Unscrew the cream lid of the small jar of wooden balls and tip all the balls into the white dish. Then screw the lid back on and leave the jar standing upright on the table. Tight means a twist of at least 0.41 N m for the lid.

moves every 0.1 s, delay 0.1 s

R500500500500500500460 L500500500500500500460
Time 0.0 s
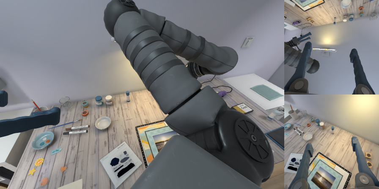C541 R521582380439561551559492580124e483513348 L438542297524554580405496531124e360547207

R496501505504497496460 L499503501500501502460
R490501512510492490460 L497507501499503504460
R480503523517486482500 L493514503498506508500
R471504533524481474460 L490522505496510513460
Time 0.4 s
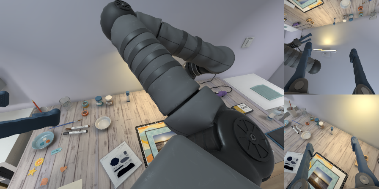C541 R519582383441562552554483582113e480514347 L438543297524555580406494533113e360548207

R464507542530475467469e444560469 L487527506495512517471
R460508547534470461500e447571464 L486531506495514518500
R461509550536467457500e456580464 L486532506495514519500
R462510550536466455500e467588465 L485532507495515519500
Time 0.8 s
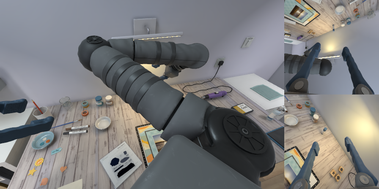C541 R506585399451565558505436577069e459539335 L433554299523565572416476548072e360548205

R466511547535466454500e480592470 L485531507495515519500
R471511542533467455500e491585474 L486530506495515517500
R475511538532467454500 L486530506494515517500
R480511535531467453500 L486531506494516517500
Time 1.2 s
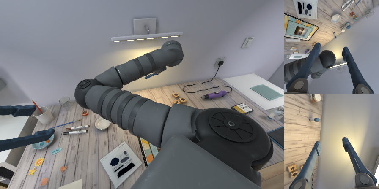C541 R497588412460566564450426545070e454561328 L429563301521573565430465562072e360547205

R484510532531467451500e514572482 L486532506494516517500
R487510529530467449500e534592486 L485532506494517516500
R488510524529467447500e554605488 L485532506494518516500
R486512518528466446500e558595486 L485532507494519515500
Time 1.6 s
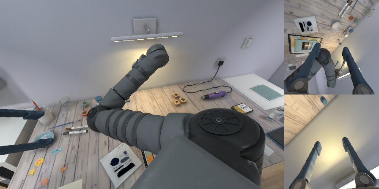C541 R491592423471562573407463495070e458586322 L424574304518581556451458576072e360546206

R484513511528466446500e552575480 L485532506493519515500
R482513506527467446500e544559475 L485532506493519514500
R481514501526469445500e542551472 L485532506493519514500
R479515496525470444500e544547469 L486531507493520513500
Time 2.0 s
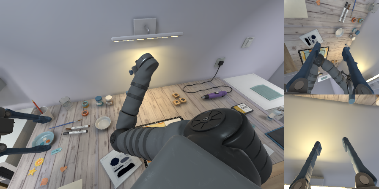C541 R486596427479554581415531457070e475614316 L419585306515588546477458588072e361545209

R477517492524471443500e547544469 L485531506493520512500
R474518490523473442500e550540470 L485531506493520512500
R472520488523475441500 L485532506492520511500
R469522486522476441500 L485532507492521511500
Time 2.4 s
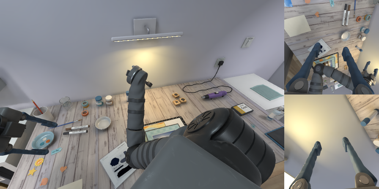C541 R478602425484544589472584454070e490629306 L414595308512593535505464593072e362544214

R469523485522477440500 L485532507492521510500
R469524484521478440500 L485531506492522509500
R469525484521479439500 L485531506492522508500
R470525484521481440500 L485531506491522508500
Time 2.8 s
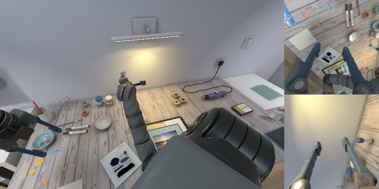C541 R468610420487531594546586478070e507637299 L409606310509597523532475592072e364543221

R472525484520484447500 L485532506491522507500
R474525484520487462500 L485532506491522507500
R475524485519488477500 L485531506491522506500
R477524486518487486500 L486530506491521506500
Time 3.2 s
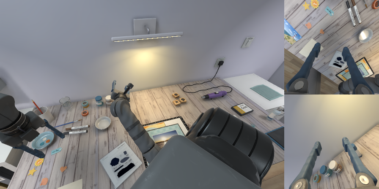C541 R459618414484516597588548507070e521641297 L404617312505599511556488582072e367543228

R479523488517484491500 L487527506492519505500
R481522489515482493500 L489522505494516504500
R483521490513480494500 L493515503496511503500
R486520492511478493500
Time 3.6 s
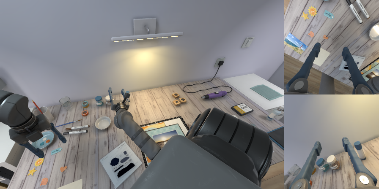C541 R451626410468500595589534530070e532642293 L399626314501600501573498569072e370544236

R489520495509477492500
R493518497507477491500 L499501500
R495517499504477491500
R497516501503478490500
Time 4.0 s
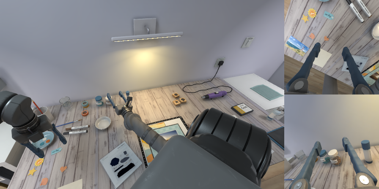C541 R448632409444495583580521555070e546640299 L399627314500600500575500566072e371544238

R498515503501478488500
R499514504499479487500
R501515504498479486500
R502516504497480485500
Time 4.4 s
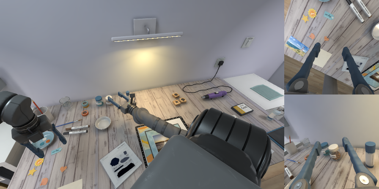C541 R447637409425503566566511574070e562630316 L399627314500600500575500566072e371544238

R502519504496481483500
R502522505495483482500
R503523506495485482500
R504522507496488483500
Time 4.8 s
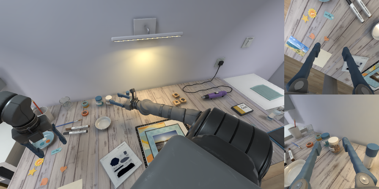C541 R447645411414523546548503588070e573606341 L399627314500600500575500566072e371544238

R505517508497491487500
R504511506498495492500
R502505503
hold
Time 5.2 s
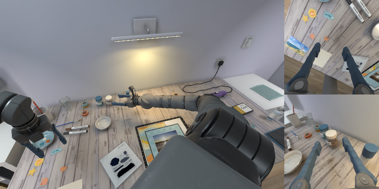C541 R448649413414534539542500591070e572596350 L399627314500600500575500566072e371544238

hold
L500500500
R499500500
R496504501
R491508504
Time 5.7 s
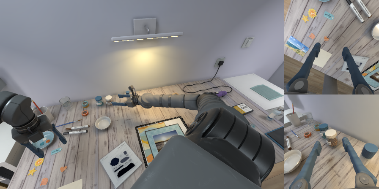C541 R448649413414534539541500591070e571595350 L399627314500600500575500566072e371544238

R481516508
R473523511500501499500
R468526514
R467525514
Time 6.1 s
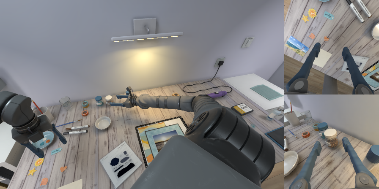C541 R441655416415534539541500591070e562601351 L399627315500600500575500566072e371544238

R470520513
R475514511500500500460
R484508507500500500460
R491504504500500500460
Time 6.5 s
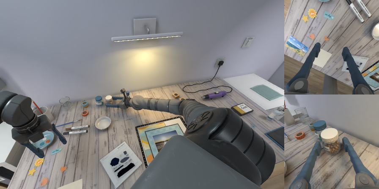C541 R432661420415534539542500591070e552606351 L399627314500600500575500566072e371544238

hold
hold
R500501500500500500460
R500501500500500500490
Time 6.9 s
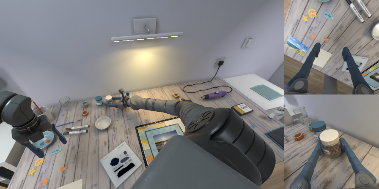C541 R430662421415534539542500591051e549607351 L399627315500600500575500566072e371544238

R501501500500500500490
R501501500500500500490
hold
hold
R500501500
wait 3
R500500500
R500494499
R501486498
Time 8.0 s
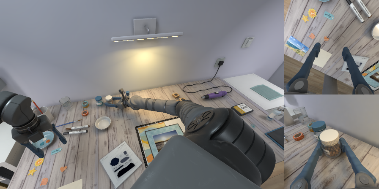C541 R430662421415534539542500591051e549607351 L399627315500600500575500566072e371544238

R502475492
R505470486
R506473483
R506480484
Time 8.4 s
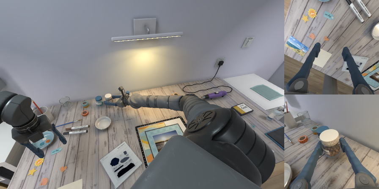C541 R431653417415534540542499591051e555598356 L399627314500600500575500566072e371544238

R503488489
hold
hold
hold
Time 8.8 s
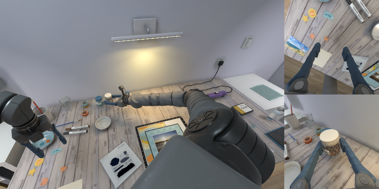C541 R432650414415534539542500591051e558595357 L399627315500600500575500566072e371544238

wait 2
R498500491
R496500480500499500500
R493500463500498500500e504492503
R490500449500497500500e504492503
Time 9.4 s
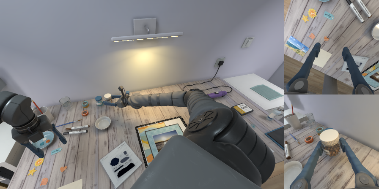C541 R431650410414534539541500591051e559594357 L399627314500600500575500566072e371544238

R488499439500496500500e503494502
R487500434499496500500
R487500432499496500500
R487500431500496500500 L501500501
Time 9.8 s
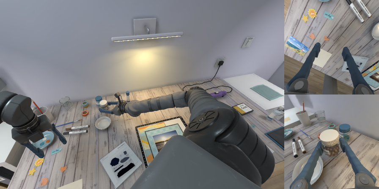C541 R428650393413534536538500592051e560593357 L399627315500600500575500566072e371544238

R487500431500495500500 L506503506
R486500431500495500500 L512506513
R486500431500495500500 L523511525
R486501431500496500500 L532515535
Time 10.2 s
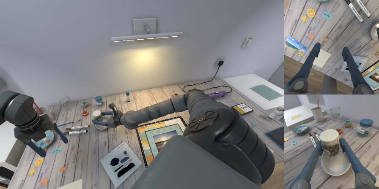C541 R423650367411534531533500594051e557597356 L401628317500600500575500566072e374545242

R487503432500496500500 L539518543
R488507437499496500500 L541521545
R491518453499496500500 L537525541e538524540
R494528470 L531530534
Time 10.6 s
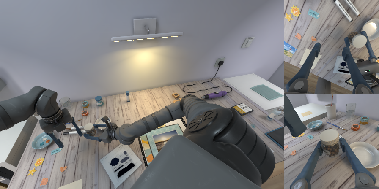C541 R418651345410535527529500596051e552605352 L414635331500600499575500566072e386551257

R498531486 L521534523
R499526494 L512535512
R500516498 L505532505
L501526502
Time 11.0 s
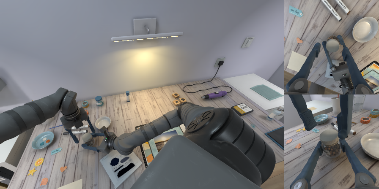C541 R417660339410534525527500596051e551610348 L420644338500600499575501566072e393558263

L500517501
hold
hold
hold
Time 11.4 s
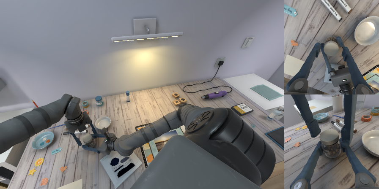C541 R417662339410534525527500596051e551611348 L421651339500600500575500566072e394562263

hold
L498500500500500500460
L497500499500500500460
L498500499500500500460
L499500500500498500500
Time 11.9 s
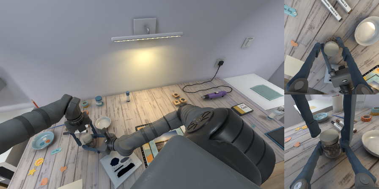C541 R417662339410534525527500596051e551611348 L421651339500600500575500566072e394562263

L500500500500489500460
L499500500500476500460
L499500500500459500490
L499500500500445500490
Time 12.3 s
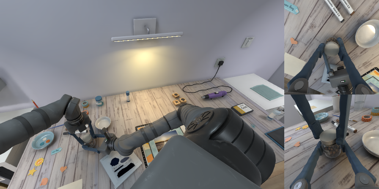C541 R417662339409534525526500596051e551610348 L420651338500600500567500574045e394562263

R501502501500501500500 L499500500500436500490e499512497
L499500500500433500500e498514496
L499500500500432500500
L499500500500432500500
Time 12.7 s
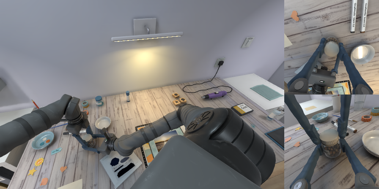C541 R417662339410534525527500596051e551611348 L420651338500600500506500600045e394566262

L499500500500432500500
L499500500500432500500
L499500500500431500500e500515496
L500500500500431500500e501516496
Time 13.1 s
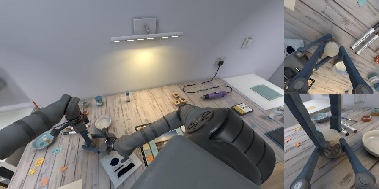C541 R417662339410534525527500596051e551611348 L420651339500600500433500574045e394569261

L500500500500431500500e501516496
L500500499500432500500e502515496
L500500499500432501500e503515497
L500500499500432501500
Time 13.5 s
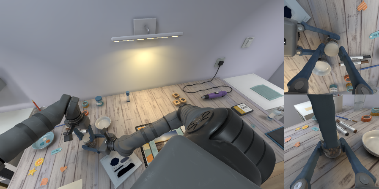C541 R417662339410534525527500596051e551611347 L420651339500600500400500503045e394574260

L500500500500432500500
L500500500500432500500e502507499
L500500500500431500500e501502500
L500500500500432501500e501501500
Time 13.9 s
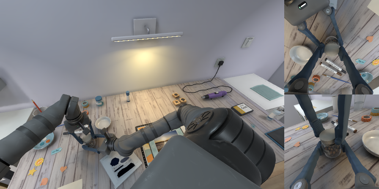C541 R417662339410534525527500596051e551611347 L420651339500600500435500424045e395579259

L500500500500432501500e501500501
L500500500500432500500e501501501
L500500500500431500500e500499501
L500500500500433500500e500499501
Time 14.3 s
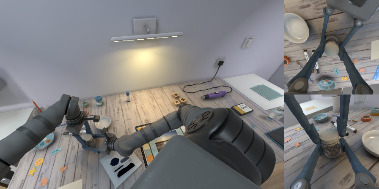C541 R417662339409534525527500596051e551611347 L420651339500600500499500400045e395579259

L500500500500442500500e500498501
L500500500499455500500
L500501500499472500500
hold
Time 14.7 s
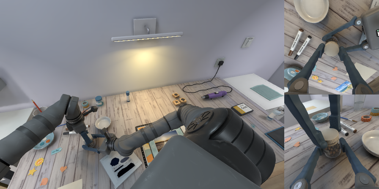C541 R417662339410534525527500596051e551611347 L420651338500600500563500423045e395579259

L500501500500495500500
hold
hold
hold
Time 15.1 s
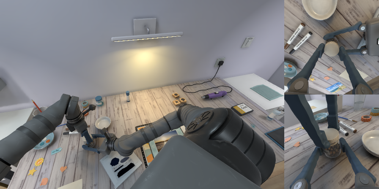C541 R417662339410534525527500596051e551611347 L420651339500600500573500431045e395579259

L500499500500498500500
L500497500500495500500
L500496500500495500500
hold
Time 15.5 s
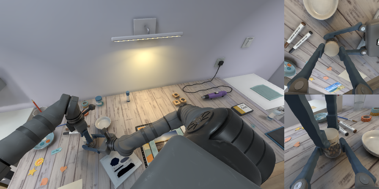C541 R417662339410534526527500596051e551611347 L420650338500600500575500434045e395579259

hold
hold
hold
L500493500
R500500501 L500484499
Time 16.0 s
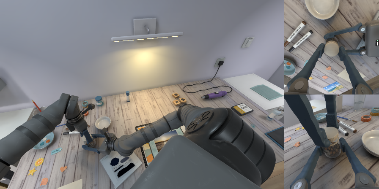C541 R417662339410534526527500596051e551611347 L420649338500600500576500435045e395579259

R501494502501500499500 L501471495
R501487505503499498500 L502464490
R503481512509497497500 L503465487
R505482520514495495500 L503473487
